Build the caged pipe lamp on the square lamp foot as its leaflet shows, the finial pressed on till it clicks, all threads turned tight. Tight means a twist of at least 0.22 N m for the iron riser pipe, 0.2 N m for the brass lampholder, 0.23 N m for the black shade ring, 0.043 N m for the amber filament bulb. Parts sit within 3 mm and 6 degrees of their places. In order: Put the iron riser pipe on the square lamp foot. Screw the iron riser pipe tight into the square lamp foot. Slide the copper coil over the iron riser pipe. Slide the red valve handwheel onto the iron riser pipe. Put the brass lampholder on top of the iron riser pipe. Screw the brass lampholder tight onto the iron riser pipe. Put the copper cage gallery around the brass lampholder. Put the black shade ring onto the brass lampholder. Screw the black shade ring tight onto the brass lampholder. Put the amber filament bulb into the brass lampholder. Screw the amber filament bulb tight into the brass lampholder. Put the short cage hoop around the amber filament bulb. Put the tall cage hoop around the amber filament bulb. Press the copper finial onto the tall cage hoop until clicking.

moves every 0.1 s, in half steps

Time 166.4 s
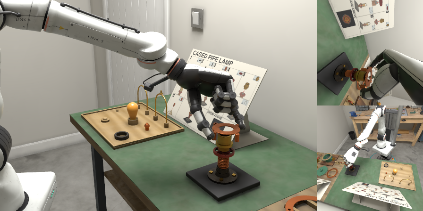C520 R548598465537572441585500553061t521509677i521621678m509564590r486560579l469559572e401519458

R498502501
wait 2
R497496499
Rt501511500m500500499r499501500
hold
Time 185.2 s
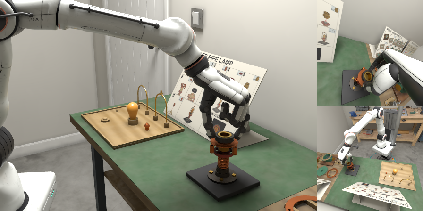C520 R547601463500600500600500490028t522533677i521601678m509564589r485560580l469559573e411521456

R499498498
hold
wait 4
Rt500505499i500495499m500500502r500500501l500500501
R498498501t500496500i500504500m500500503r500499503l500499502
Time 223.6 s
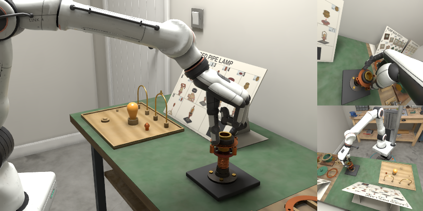C520 R548602463500600500600500490013t493543677i549591678m509564599r486558589l470557580e412521456

Rt509511500i493490498
Rt509506501i494493499
Rt510504500i493495498
Rt512502500i491496498
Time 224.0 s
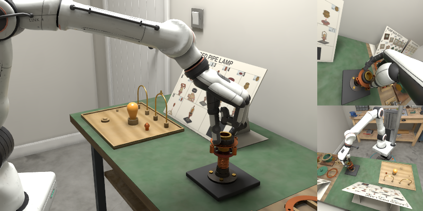C520 R548602463500600500600500490011t496544677i546590678m509564599r486558589l470557580e412521456

Rt515502500i489497498
Rt518502499i488497498
Rt519503499i487496498
Rt520505499i488495498
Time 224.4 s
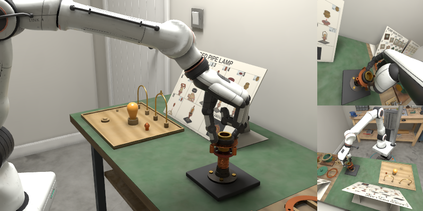C520 R548602463500600500600500491022t505537676i534598678m509564599r486558589l470557580e412521456

Rt518507499i489493498
Rt516508499i492492498
Rt511506499i496494498
Rt508499500i498501500
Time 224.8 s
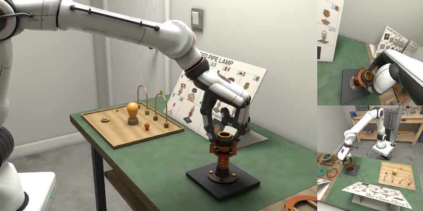C520 R548602462500600500600500491026t514534677i522600678m509564599r486558589l470557580e412521456

Rt508494500i499506500
hold
hold
hold
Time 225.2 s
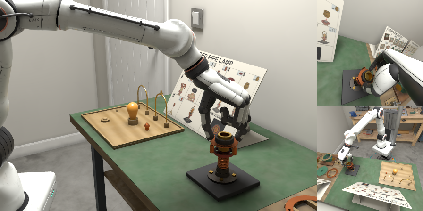C520 R548602463500600500600500490035t522528677i521606678m509564599r486558589l470557580e412521456

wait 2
Rm500499503r500499502l500500501
Ri500499500m500499506r500500503l500500502
Rm500499506r500500503l500500502
R497498499r500500503l500500502
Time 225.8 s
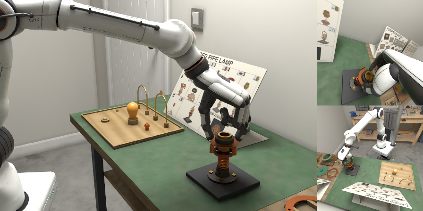C520 R548602463500600500600500490034t522528676i521605678m509562604r486558591l469557582e412521456

Rl500499502
R496498501t500505500i500496500r500499502l501498502
hold
Ri500496500l501499501
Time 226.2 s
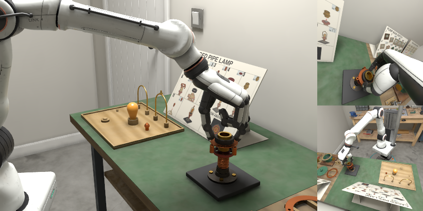C520 R547602463500600500600500490029t522532677i521603678m509562605r486557594l470555584e411521456

Rt500504500i500501500
hold
Rt500508498i501490498m500500499r500500498l500500499
Rt501518496i502479496m500499495r500500496l500500497
Rt502528492i504470492r500500496l501501496
R499498498500502500500m500500495r500500496l501501496
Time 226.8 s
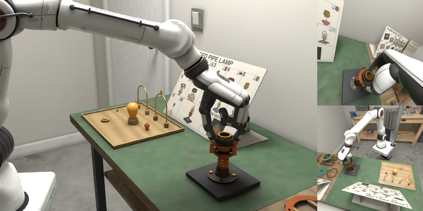C520 R547602463500600500600500490025t522535676i522601678m509561601r486557590l470556581e411521456

R499498498500504500500t502529492i503471492m500500495r500500496l501501496
R497498499500506500500r500500496
R497498499500508500500m500500496r500501496l501501497
R498498497500508500500m500500496r500501496l500501497
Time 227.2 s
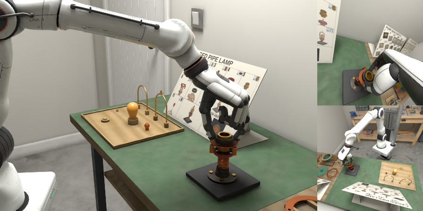C520 R547602463500600500599500486025t520535676i521601677m509562596r486557586l470557577e411521456

R498498497500508500500
R498498497500508500500t505529492m500500496r499501496l500501497
R498498497499508498500
R498498497499508498500m500501497r500501497l500501498
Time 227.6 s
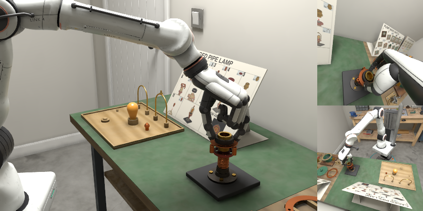C520 R547602463500600500598500481025t518535676i521601677m509562591r486558581l470558574e411521457

Rt507529492m500502498r500502498l500501498
R498498497500504500500
R497498495500506500500
R499498498500500500500t508529492r499502499
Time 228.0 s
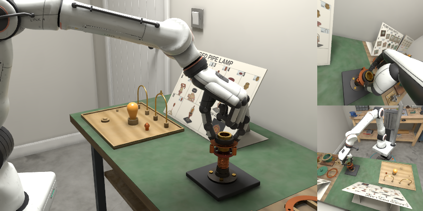C520 R547602463500600500598500479026t518535676i522601678m509564589r486560580l469559572e411521457

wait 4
Rt508526493i503475494
Rt504512498i501489498
Rt500499500i500501500
hold
Rt500499500i500502500
Rt501499500i500502500
R497498499t501497500i500503500
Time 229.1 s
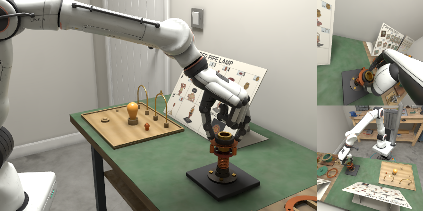C520 R547602463500600500598500480030t518532676i522603678m509564589r485561579l469559572e412522457

Rt502490500i500507500m500498507r500498506l501498505
Rm500499508r500498505l500498504
Rt502494500i500503500m500501510r501497509l500497508
Rm500500509r501499506l500499504
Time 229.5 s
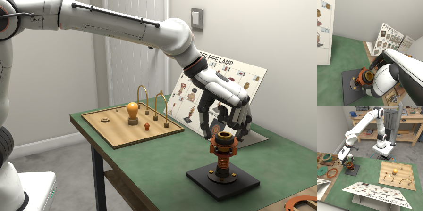C520 R547602463500600500598500480041t520523676i522610678m509562596r486559584l469557576e412521457

Rm499499507r500500505
Rm499499505r499500503l501500502
Rr499500503l501500502
Rm500500501r500500503l501500502
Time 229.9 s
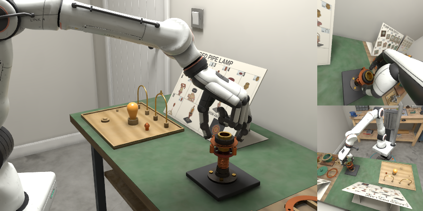C520 R547602463500600500598500480041t521523676i522610678m508562605r486558591l469556581e412521457

Rr500499502l500500502
R497480499r500499502l500500502
R497454499t500502500l501499502
R486436515500498500500t500506500i500496500
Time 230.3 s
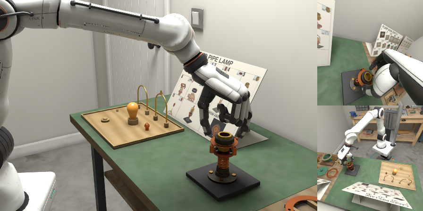C520 R547598463500600500598500479041t521523676i522610678m508562605r486557594l469556584e411521457

R472430536500494500500
R454442561500490500500i500496500
R443462576500488500500t500503500r500500499
R438486584501488502500t500499500i500501500
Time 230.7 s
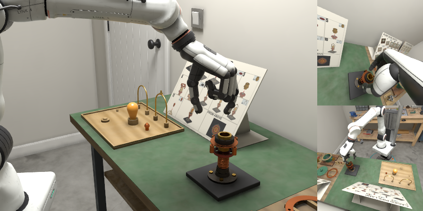C520 R539586475501600500599499486033t521529676i522605678m509562605r486557594l470555584e402519457

R435494586501486502500t500502500i500498500
R435502586501486502500t500508499i500492499m500500497r500501497l500501498
R437504585501486502500t501514498i501487498m500500495r500500496l501500496
R436508587501486502500t500498500i499501500m500500501r500500501l500500501
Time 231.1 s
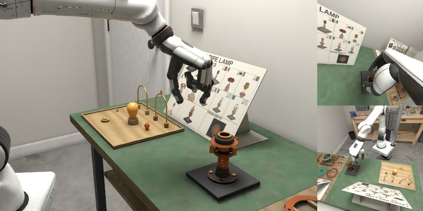C520 R526586494501600500600499496022t522536676i522598677m509562602r486557591l470556582e394518457

R436510587501486502500
R438512586501486502500
R436512587502486503500
R437514585502486503500
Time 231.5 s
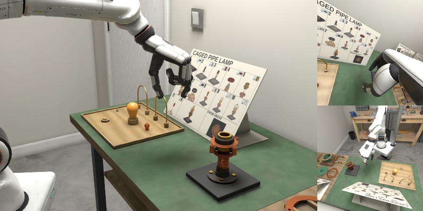C520 R512588514501600499600499506032t521530676i521604678m509562605r486557594l470555584e389518456

R437514585501486502500
R438514584501486502500
R440516585501486502500
R440518582502486503500
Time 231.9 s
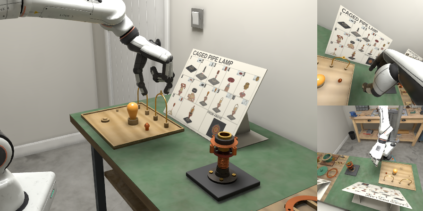C520 R499592533501600499599499516032t521529676i521604678m509562605r486557594l470555584e388518456

R438518584502486503500
R438520584503488501500
R440524585503488501500
R442530578502486503500
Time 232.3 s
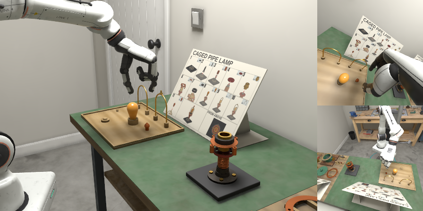C520 R486596552501600499597499525032t521529676i521604678m509562605r486557594l470555584e390518459

R448534572502488503500
R463540552503492501500
R483540524503496501500
R493530505
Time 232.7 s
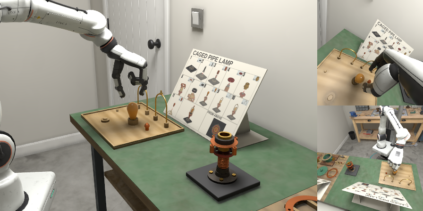C520 R478604564501600499595500531032t521529676i521604678m509562605r486557594l470555584e393519463

R499514498
hold
R501500497
hold
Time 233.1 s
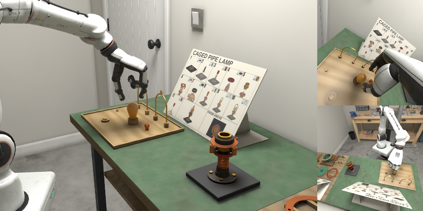C520 R477607564500600500595500531032t521529676i521604678m509562605r486557594l470555584e393519464

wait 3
R501498497
hold
hold
R499510503500498500500
R500522507
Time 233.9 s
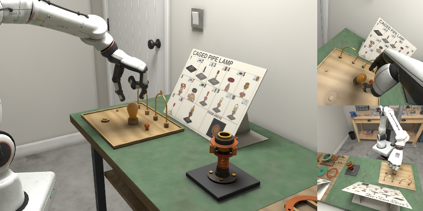C520 R478608565500600500595500532032t521529676i521604678m509562605r486557594l470555584e393519464

R498534508
R498538504
R498534501
R499528498
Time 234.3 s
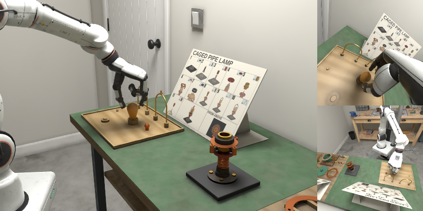C520 R477616566500600500595500532032t521529676i521604678m509562605r486557594l470555584e395519467

R499520498
R500514500
R500506500
hold
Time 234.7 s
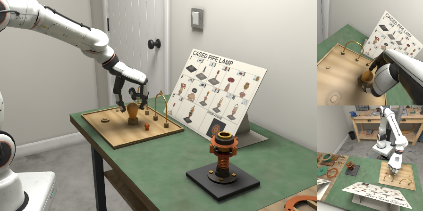C520 R477619566500600500595500532032t521529676i521604678m509562605r486557594l470555584e395519468

hold
Rt500504500i500496500
hold
hold
Rt500503500i500496500
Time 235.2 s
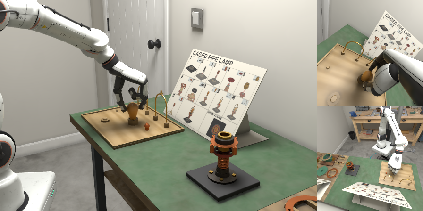C520 R477619566500600500595500532027t522533676i522601678m509562605r486557594l470555584e395519468

hold
Rt500503500i500496500
Rt500503500i500496500
Rt499498500i499500500
Rt500501500i500498500r500500499
Rt500506499i500494499m500500496r500500496l501501497
Rt501510498i501490498l501501496
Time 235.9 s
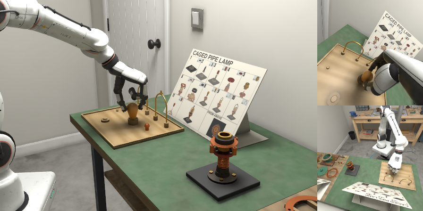C520 R477619566500600500595500532023t522535676i522598678m509562604r486557593l470556584e395519468

Rm500500495r500500496
Rt500509498i501490498m500500495r500500496l501501496
Rr500500496
Rm500500496r500501496l501501497
